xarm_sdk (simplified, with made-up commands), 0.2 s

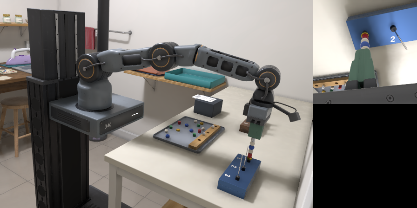R 694 85 137, -1 0 -100, -1 -100 0, 0. Base. Camera 829 -760 477, -50 81 -32, 84 54 8
arm.set_servo_cartesian([693.9, 84.5, 137.2, 180.0, 0.5, -0.4])
arm.set_gripper_position(0)
base.move(0.0, 0.0, 0.0)

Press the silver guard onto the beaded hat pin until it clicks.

arm.set_servo_cartesian([689.7, 84.9, 152.1, 180.0, 0.5, -0.4])
arm.set_gripper_position(235)
